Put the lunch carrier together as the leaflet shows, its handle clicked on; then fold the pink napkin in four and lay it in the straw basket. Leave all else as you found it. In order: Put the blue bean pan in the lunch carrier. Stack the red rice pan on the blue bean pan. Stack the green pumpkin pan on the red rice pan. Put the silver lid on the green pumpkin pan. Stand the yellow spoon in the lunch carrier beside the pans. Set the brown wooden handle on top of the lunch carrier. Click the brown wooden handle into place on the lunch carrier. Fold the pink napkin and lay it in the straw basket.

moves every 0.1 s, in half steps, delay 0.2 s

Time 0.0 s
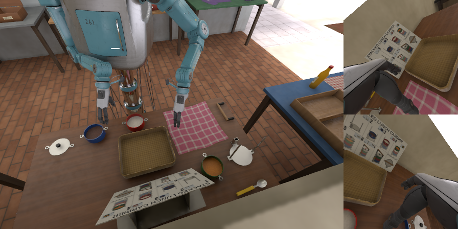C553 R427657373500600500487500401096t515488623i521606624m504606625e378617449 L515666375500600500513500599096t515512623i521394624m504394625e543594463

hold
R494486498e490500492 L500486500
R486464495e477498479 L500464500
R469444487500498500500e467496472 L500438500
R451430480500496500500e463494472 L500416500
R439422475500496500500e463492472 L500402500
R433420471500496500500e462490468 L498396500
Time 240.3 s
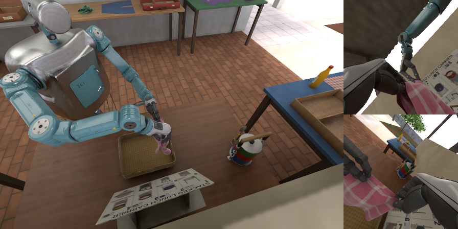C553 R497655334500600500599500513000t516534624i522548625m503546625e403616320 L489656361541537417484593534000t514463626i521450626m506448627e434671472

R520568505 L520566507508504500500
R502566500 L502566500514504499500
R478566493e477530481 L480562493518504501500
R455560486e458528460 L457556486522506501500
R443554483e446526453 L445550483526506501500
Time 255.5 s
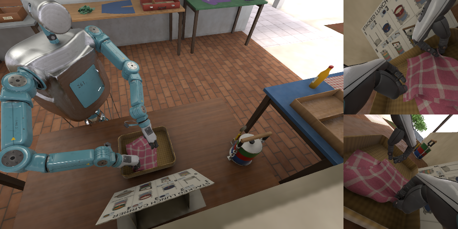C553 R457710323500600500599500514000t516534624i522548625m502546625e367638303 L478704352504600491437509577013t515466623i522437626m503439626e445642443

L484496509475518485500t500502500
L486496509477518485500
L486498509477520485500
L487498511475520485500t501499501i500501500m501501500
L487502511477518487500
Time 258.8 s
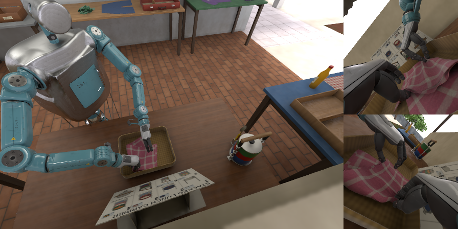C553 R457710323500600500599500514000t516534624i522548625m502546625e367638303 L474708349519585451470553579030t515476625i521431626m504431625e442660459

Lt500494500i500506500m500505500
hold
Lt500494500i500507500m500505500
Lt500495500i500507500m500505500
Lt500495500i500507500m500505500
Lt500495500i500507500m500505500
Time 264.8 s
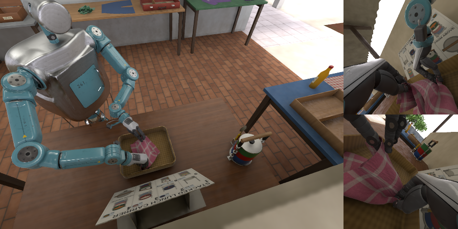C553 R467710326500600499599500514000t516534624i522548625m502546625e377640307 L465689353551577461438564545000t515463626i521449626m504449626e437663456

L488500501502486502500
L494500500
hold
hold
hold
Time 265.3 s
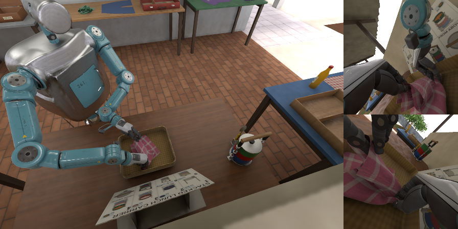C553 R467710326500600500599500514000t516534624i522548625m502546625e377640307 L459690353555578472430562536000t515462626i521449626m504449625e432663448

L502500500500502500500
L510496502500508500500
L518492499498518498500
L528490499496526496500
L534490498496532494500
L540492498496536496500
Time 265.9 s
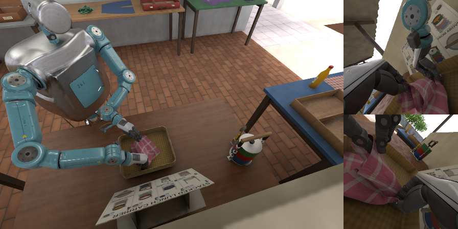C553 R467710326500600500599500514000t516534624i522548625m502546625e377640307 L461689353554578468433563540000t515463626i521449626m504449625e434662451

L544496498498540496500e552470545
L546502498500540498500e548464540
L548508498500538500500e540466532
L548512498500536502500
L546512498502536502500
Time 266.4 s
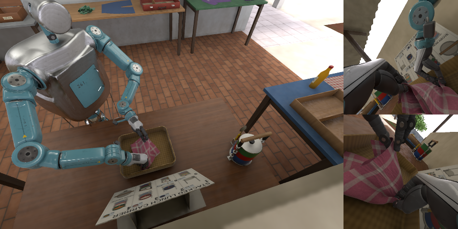C553 R467710325500600499599500514000t516534624i522548625m502546625e377640307 L471688352543575450452566558000t515463626i521449626m504449625e447656462

L538510498502528502500
L526508499502520502500
L512504499
L504502500500504500500
hold
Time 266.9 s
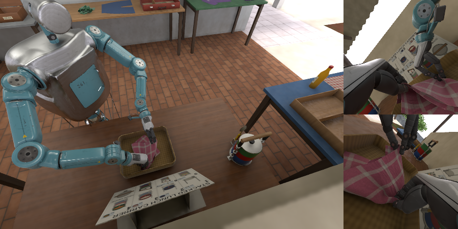C553 R467710325500600499599500514000t516534624i522548625m502546625e377640307 L481691351527577441468564570000t515462626i521449626m504449626e451651465

hold
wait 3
Rt502525491i497485493m502494496
Rt501512496i499499498m501504499
Rt500497499i500515501m500517501
Rt499490500i500519501m501520500
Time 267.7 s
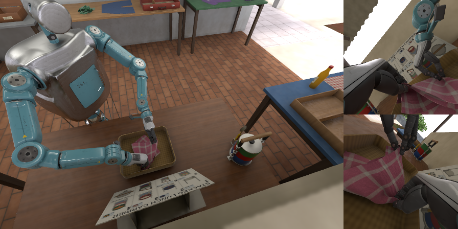C553 R467710325500600499599500514000t516535624i522548625m503547625e377640307 L482691351526577441469564570000t515462626i521449626m504449626e451651465

Rt499487501i499519500m502518500
Rt500492501i499509500m501508500
hold
Ri500499500
hold
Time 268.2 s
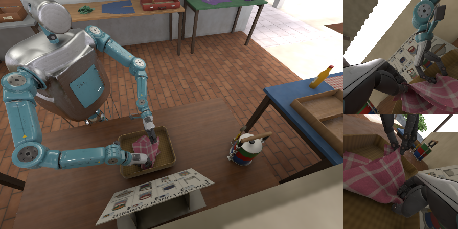C553 R467711325500600499599500514029t515525624i521569626m504569625e377640307 L482691351526577441469564570000t515462626i521449626m504449626e451651465

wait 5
R500476500
R500452500
R500436502502502498500
R496434506500504496500
R491444520499510486500
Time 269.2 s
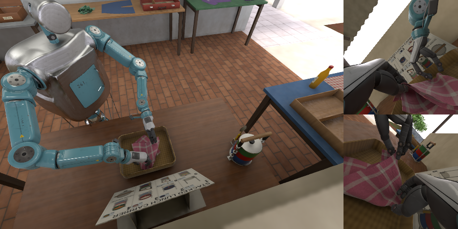C553 R467704326500600500599500514029t515525625i521568625m504569626e376638306 L482691351526576441469564570000t515462626i521449626m504449626e451651465

R484458535497516478500
R478478547497520472500
R478490551498524468500
R478498551498524468500
R478498551496524468500
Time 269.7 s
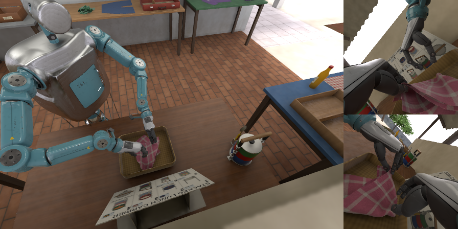C553 R464693334517598497598483501029t515525625i521568625m504569626e368637303 L482691351526576441469564570000t515462626i521449626m504449626e451651465

R478496551496524468500
R480498551496524468500e487558531
R480506549496522468500
R482514547497520470500
R486528535497516478500
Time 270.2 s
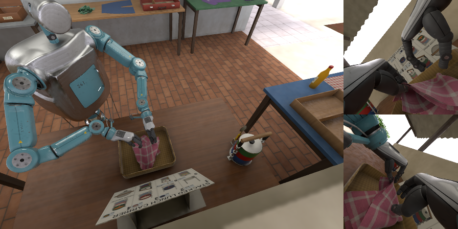C553 R459692347543589488587455481029t515525625i521568625m504569626e361651309 L482691351526577441469564570000t515462626i521449626m504449626e451651465

R491540522497512486500
R496548510500506492500
R500548504
R500544500e500508510
R500538500
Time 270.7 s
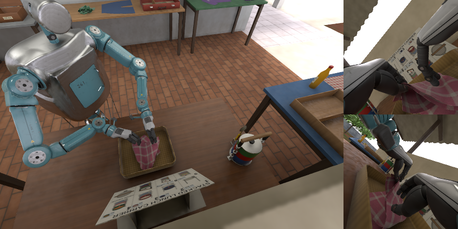C553 R457701353554582481577442472029t515525625i521568625m504569626e359664319 L482691351526577441469564570000t515462626i521449626m504449626e451651465

R500524500
hold
hold
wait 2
R502494500498502500500t500494500i500505500m500505500 L502500502
R504488502498504498500t500490500i500508500m500508500 L504504504
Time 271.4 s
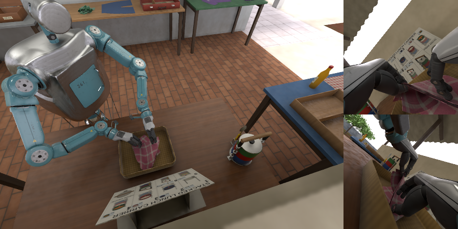C553 R457707353554582482577442473028t515526624i521568625m504569626e359666321 L482691351526577441469564570000t515462626i521449626m504449626e451651465

R506482504498506494500t500489500 L506508506
R508480506498508492500t500491500 L510512508
R510482509496512492500t500497500 L515514511
R512486509496514492500t500502500 L517516513
R512492509496514490500 L517516511
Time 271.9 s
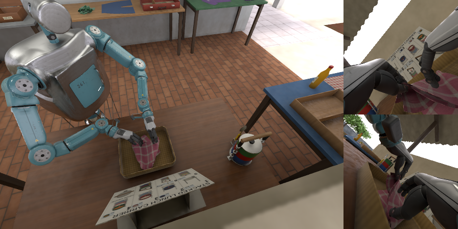C553 R459703354557579477573439470047t515514624i521576625m504576626e360667322 L484693352526577441469564570000t515462626i521449626m504449626e451652466

R510496509496512490500 L515516511
R508498508496510492500 L510512508
R506498506498506494500t500501500 L508508506
L504504502
hold
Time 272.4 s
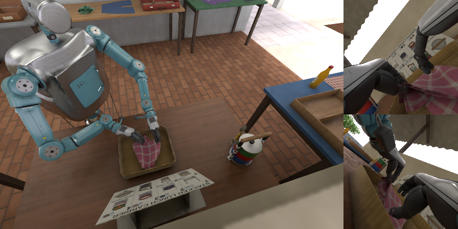C553 R462701356559574468565432465045t515517624i521576625m504577626e364672330 L487697355526577441469564570000t515462626i521449626m504449626e448656467

hold
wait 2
R500498500500502500500
hold
R504502504502496500500 L500498498
R510504508504490500500 L500494496
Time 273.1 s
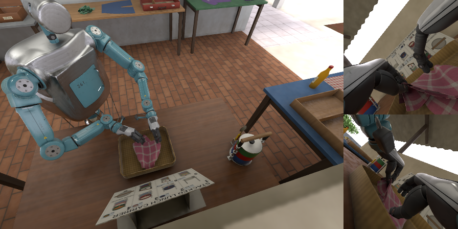C553 R462701356560573467564432464044t515517624i521576625m504577626e364673331 L488697355526577441469564570000t515462626i521449626m504449626e448657467

R516506509508484500500 L500490492
R521508513512480499500 L501488488
R520514509512482499500 L501488488
R520520503510484502500e509488486 L501490488
R516518501506488502500
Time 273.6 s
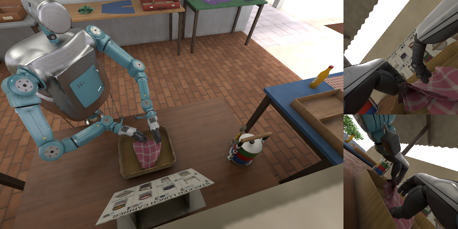C553 R465702359563575478567434467044t515517624i521576625m504577626e364671329 L488695354526576441469564570000t515462626i521449626m504449626e449655465

R510512500504492500500
hold
hold
R500500500
hold
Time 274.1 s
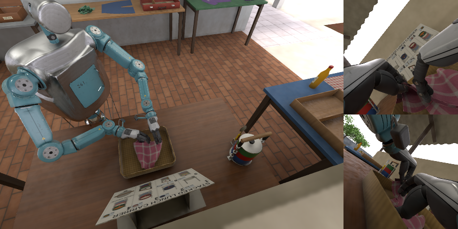C553 R469706360564576488570435470044t515517624i521576625m504577626e366670327 L488694352526577441469564570000t515462626i521449626m504449626e449654464

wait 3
R502500498502504496500
R506498498502506490500
R510500496501508488500
R510504494501508486500
R509506490500506490500
R509504486500504496500
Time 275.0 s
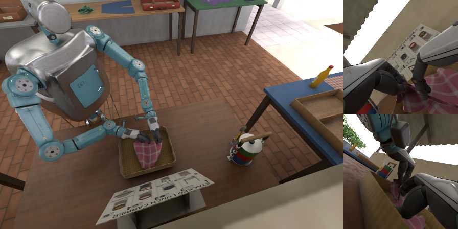C553 R470706359568572486565432467044t515517624i521576625m504577626e366671329 L488694352526577441469564570000t515462626i521449626m504449626e449654464

R509502480
R505500478500502500500
R501498476
R499498476
R497498478
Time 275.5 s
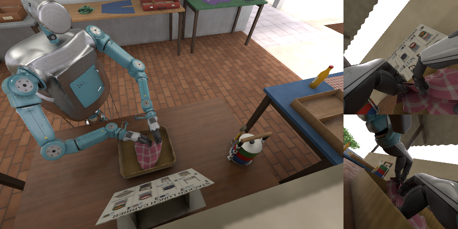C553 R472707355570569483561429464044t515517624i521576625m504577626e366672330 L488694352526577441469564570000t515462626i521449626m504449626e449654464

R497498484
R498500492
hold
hold
hold
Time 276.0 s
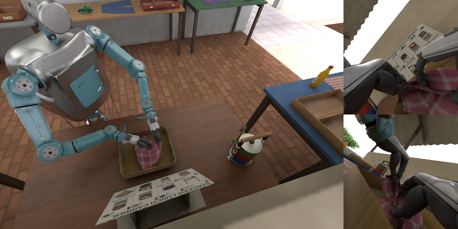C553 R472706350570569483561429464044t515517624i521576625m504577626e365670327 L488694352526577441469564570000t515462626i521449626m504449626e449654464

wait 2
R488490509500500502500
R477478515498498504500e489490485
R465470514496496504500
R458468508496494504500 L498496500
R450466498494490504500 L494482502500496500500
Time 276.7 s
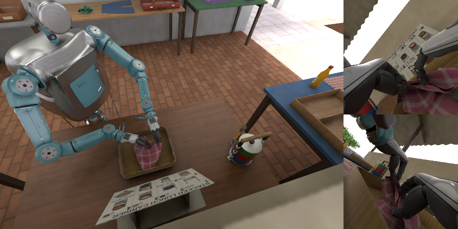C553 R469704352569570483562430465044t515517624i521576625m504577626e363670326 L488694352526576441469564570000t515462626i521449626m504449626e449654464

R445462489492486504500 L490464504500494500500
R443460483492482502500 L486452507500492500500
R445460475492478502500 L484448509500492502500e533450516
R450464464494474500500 L482446509500492502500
R456470456494470500500 L481446511502490500500
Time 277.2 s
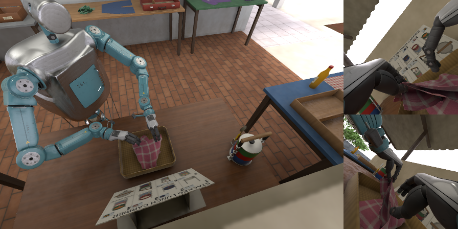C553 R456694350569571486568430476044t515517624i521576625m504577626e353662315 L486687353528576442467565569000t515462626i521449626m504449626e454648467

R464474454494468498500 L479448511502490500500
R472478455496470498500 L479448511500490500500
R478484465496478500500 L479446511500488500500
R485490475496484500500 L479446511500488500500e512468501
R493494486 L478446509500490500500e510468500
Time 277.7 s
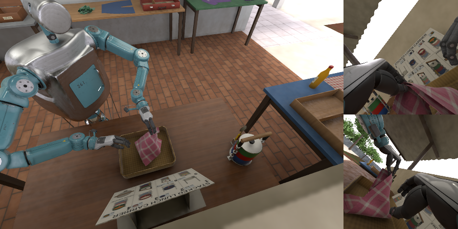C553 R445686340571571501571429498044t515517624i521576625m504577626e338641303 L481673356533577445460564566000t515462626i521449626m504449626e459638470

L478448509500490500500e508472498
L480454509500490500500e506478496
R500500500 L484464507500492500500e504482496
L492480502
hold
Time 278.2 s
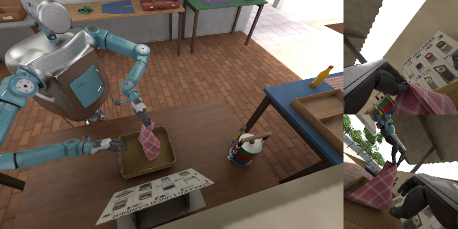C553 R443685337570571504571429505044t515517624i521576625m504577626e335636301 L476659359538577449454564561000t515462626i521449626m504449626e462631470

L500500500
hold
hold
hold
hold
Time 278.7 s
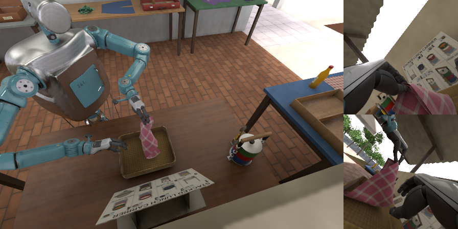C553 R443685337571571504571429505044t515517624i521576625m504577626e335636301 L475657359539577449453564561000t515462626i521449626m504449626e462629470

hold
hold
hold
hold
hold
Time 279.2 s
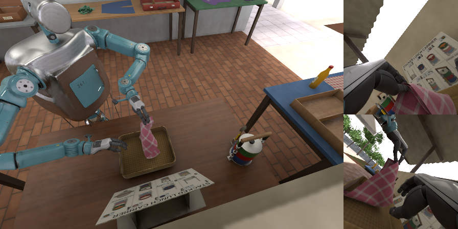C553 R443685337571571504571429505044t515517624i521576625m504577626e335636301 L475657359539577449453564561000t515462626i521449626m504449626e462629470

hold
R502496506506506498500 L502496500500496500500
R507490514512512493500 L504494498500492500500
R509486522515520487500e516528507 L506490496500490500500
R511482525517524485500e521540513 L508488494502488502500
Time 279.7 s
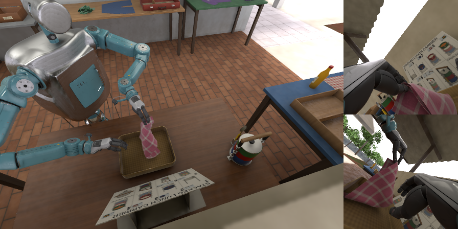C553 R443684338572570504570428501044t515517624i521576625m504577626e335637301 L475656359540577450452564560000t515462626i521449626m504449626e462629470

R513480527521528485500e521550519 L510486494502484502500
R513480527521528485500 L510484494502482502500
R513480529521528485500 L510482494502480502500
R515478529521528483500 L510482492502480502500
R515480529521528483500 L512482491500478502500
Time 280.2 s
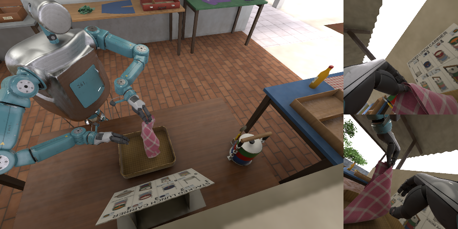C553 R447679344580559498557422472044t515517624i521576625m504577626e340648306 L477653358545578457443562553000t515462626i521449626m504449626e461628464

R513480529521528485500 L512482493500478502500
R513480529521528485500 L512482493502480502500
R515478529521528483500 L512482491502480502500e488482467
R515478529521530483500 L512482491502480502500
R515478529521530485500 L512482491502480502500
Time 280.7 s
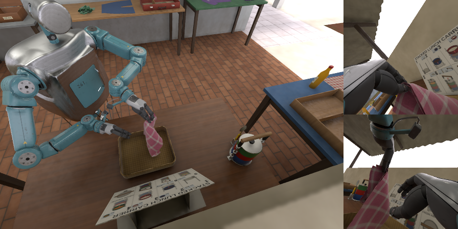C553 R451673352586549487534424445044t515517624i521576625m504577626e348665318 L481648356551580467432560542000t515462626i521449626m504449625e458626455

R516480531521528485500 L512482491502480502500
R516480531521528483500e550536576 L512482491500480502500
R515478529521528483500 L512482491500480502500
R515478529521528485500 L512484493502482502500
R515478529521526485500 L510486496502486500500
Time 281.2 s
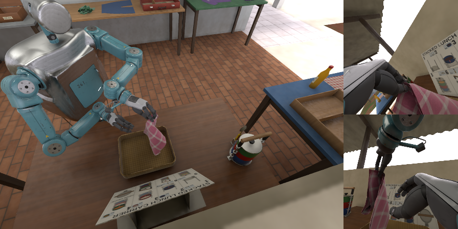C553 R455667359588540472506434425044t515517624i521576625m504577626e360678338 L484644354554581478424558530000t515462626i521449626m504449625e454623446

R515480527519524485500 L508488496500488500500
R513484521515520489500 L506492496500490500500e489484483
R509490516510514494500 L504494496500492500500e491482484
R504494508506508496500 Le496490492
hold
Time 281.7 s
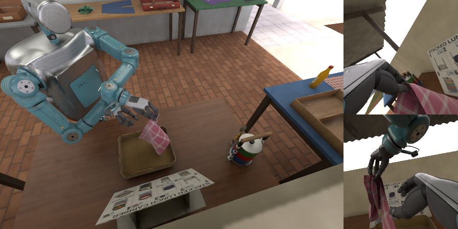C553 R459662365585535460481449416044t515517624i521576625m504577626e371682358 L486641354556582485421558521000t515462626i521449626m504449625e450620439

R500500500
hold
hold
hold
hold
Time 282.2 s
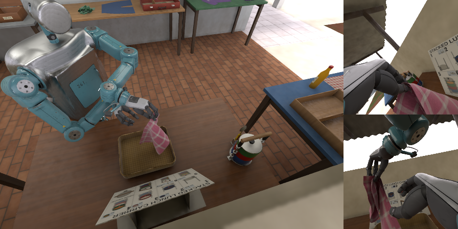C553 R459661366584535458479451416044t515517624i521576625m504577626e373682361 L487640353556582486421558520000t515462626i521449626m504449625e450618438

hold
hold
hold
hold
R515502489502504498500t500501500i500499500m500499500
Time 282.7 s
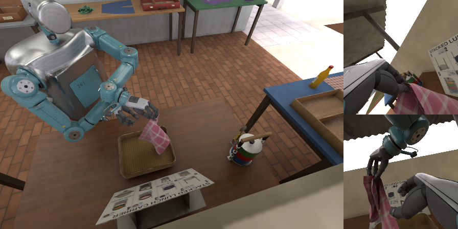C553 R459661366584535459479450416044t515517624i521576625m504577626e373682361 L487640353556582486421558520000t515462626i521449626m504449625e450618438

R533506476506508496500t500508499i500495499m500497499
R541508472508508496500t500502500i500498500m500497500
R539508474506508498500t500505499i500497499m500498499
R535508476504506498500t501513498i500491499m500495499e526488499
R531508478t500502500i500499500m500499500
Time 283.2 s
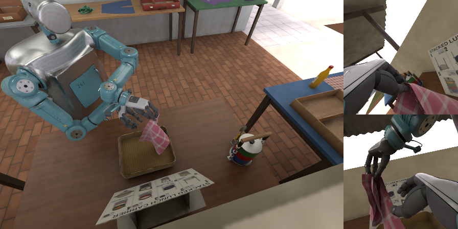C553 R465663361583534456473454415037t516521624i521573625m504574625e377680362 L487640353556582486421558520000t515462626i521449626m504449625e450618438

R529510481t500508499i500495500m500496500
R525510483t499493501i500504501m500501501
R525510483
R525512485
R523510485
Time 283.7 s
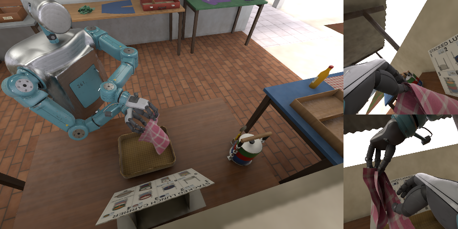C553 R473665356582534454471455415029t515526624i521569625m504571625e382678361 L487640353556582486421558520000t515462626i521449626m504449625e450618438

R521508485i500501500
R514506491
hold
R500500500
hold
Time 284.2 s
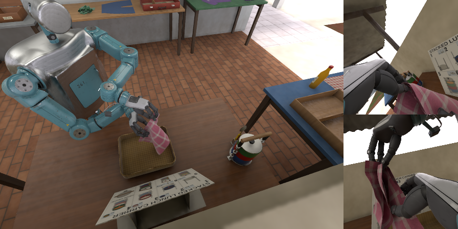C553 R478667353582534454471455415035t515522624i521572625m504572625e384677361 L487640353556582486421558520000t515462626i521449626m504449625e450618438

hold
hold
hold
hold
hold
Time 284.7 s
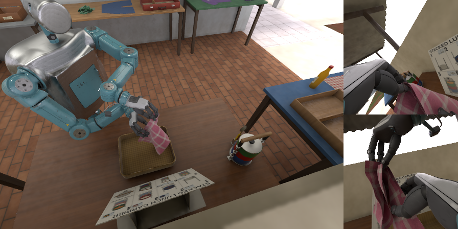C553 R478667353582534455472455415035t515522624i521572625m504572625e384677361 L487640353556582486421558520000t515462626i521449626m504449625e450618438

hold
R504498496502502500500
R508496494
R506498496500500500500
hold
R500500500
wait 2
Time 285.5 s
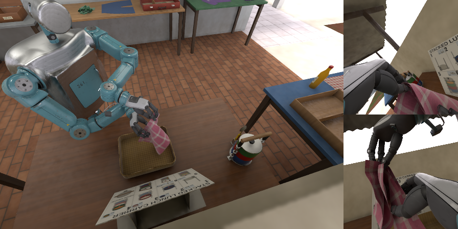C553 R479667352582534454471456415035t515522624i521572625m504572625e385676361 L487640353556582486421558520000t515462626i521449626m504449625e450618438

hold
Rt500505500i500495500m500495500
hold
Ri500495500m500495500
Rt500504500i500495500m500495500
Ri500495500m500495500
Rt500503500i500495500m500494500
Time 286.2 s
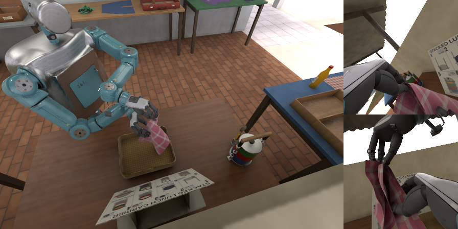C553 R479667352582534454471456415025t515526624i521567625m504567625e385676361 L487640353556582486421558520000t515462626i521449626m504449625e450618438

Rt500504500i500494500m500494500
Ri500494500m500494500
Rt500504500i500494500m500494500
Rt500504500i500494500m500494500
Rt500504500i500494500m500494500
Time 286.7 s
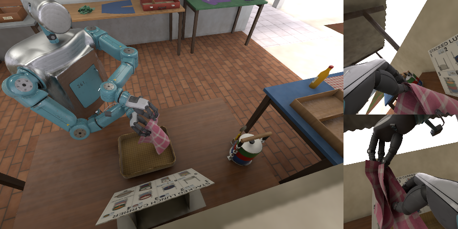C553 R479667352582534454471456415011t515532624i521558626m504558626e385676361 L487640353556582486421558520000t515462626i521449626m504449625e450618438

Rt500504500i500493499m500494499
Rt500504500i500493498m500494499
Rt500505500
Rt500506500
Rt500507498i499497499
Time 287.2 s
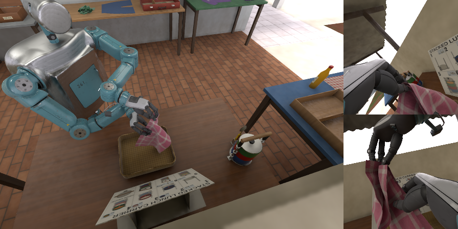C553 R479667352582534454471456415000t515535625i522550625m504549626e385676361 L487640353556582486421558520000t515462626i521449626m504449625e450618438

Rt501517494i498490496m501494497
Rt502526489i498483493m501490495
Rt503529487i498481491
Rm502491495
Rt504530487
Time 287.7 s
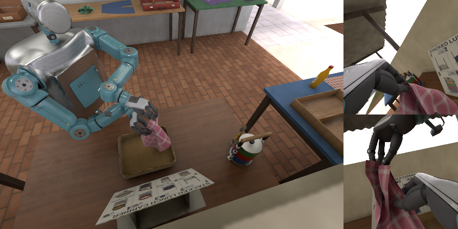C553 R479667352582534454471456415000t515536625i519550625m503547625e385676361 L487640353556582486421558520000t515462626i521449626m504449625e450618438

Rm501491495
hold
hold
hold
hold
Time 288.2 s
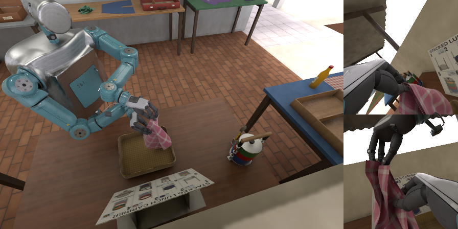C553 R479667352582534454471456415000t516535625i521550625m508548626e385676361 L487640353556582486421558520000t515462626i521449626m504449625e450618438

hold
hold
hold
hold
hold
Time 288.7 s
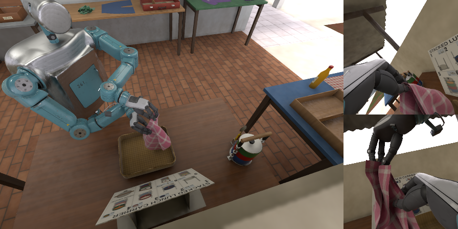C553 R479667352582534454471456415000t516535625i521550625m508548626e385676361 L487640353556582486421558520000t515462626i521449626m504449625e450618438

hold
hold
hold
hold
hold
